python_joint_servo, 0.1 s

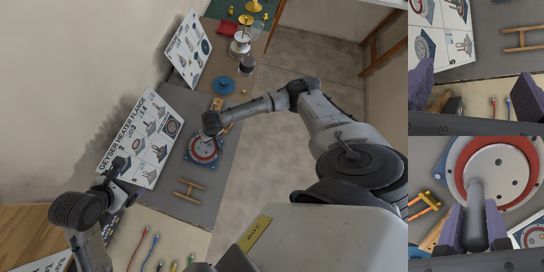R joints 37 52 -74 114 50 -78 75, 372 -250 962, 0 0 -100, 24 97 0, 24. L joints 21 21 -27 129 47 -107 151, 407 104 1144, 17 -41 -90, -98 -16 -12, 94. Torso joints 561. Base. Head -44 69. Camera 200 -39 1684, 26 -25 -93, -70 -71 0
right.servo_j([0.649, 0.916, -1.296, 1.983, 0.880, -1.355, 1.309])
right.gripper.move(0.024)
left.servo_j([0.364, 0.363, -0.470, 2.245, 0.817, -1.872, 2.632])
left.gripper.move(0.094)
torso.move(0.561)
base.move(0.000, 0.000, 0.000)
head.move(-0.776, 1.199)

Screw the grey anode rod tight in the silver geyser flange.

right.servo_j([0.581, 0.901, -1.211, 1.989, 0.857, -1.396, 1.736])
right.gripper.move(0.000)
left.servo_j([0.363, 0.363, -0.470, 2.247, 0.818, -1.873, 2.633])
